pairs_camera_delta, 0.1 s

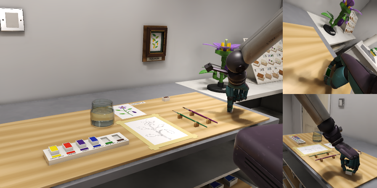R 360 51 1033, -2 95 32, 46 -28 84, 17, tips 15 24 124, 15 69 125, 6 44 74, -10 40 66, -21 39 59. Base. Camera 359, 4 -96 -28

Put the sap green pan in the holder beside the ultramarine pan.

position x=+1 y=+2 z=+0 rotation rx=+0.1 ry=+0.0 rz=+0.0 grip=-9 thumb thumb_x=+1 thumb_y=+8 thumb_z=-2 index index_x=+1 index_y=-8 index_z=-2 middle middle_x=+0 middle_y=+0 middle_z=-2 ring ring_x=+0 ring_y=+0 ring_z=-3 little little_x=+0 little_y=+0 little_z=-2 | base forward=+0 left=+0 turn_left=+0.0
